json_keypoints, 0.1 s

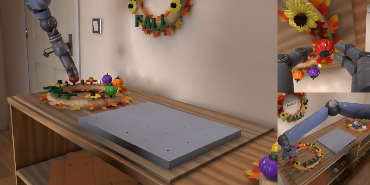R 935 173 97, 29 -27 -92, 72 69 3, 53, tips 0 -38 177, 15 37 178, -15 37 178. Camera -162 -802 372, 85 47 -24, 49 -87 3
{"arm": {"points": [899.4, 204.9, 207.4, 908.4, 147.5, 96.2, 960.9, 198.2, 98.3], "thumb": [0.0, -38.4, 176.8], "index": [15.2, 37.1, 178.2], "middle": [-15.2, 37.0, 178.4]}}

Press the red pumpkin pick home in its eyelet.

{"arm": {"points": [899.8, 204.5, 220.9, 908.7, 146.9, 109.7, 961.5, 197.8, 111.8], "thumb": [0.0, -38.7, 176.8], "index": [15.2, 37.6, 178.2], "middle": [-15.2, 37.9, 178.4]}}
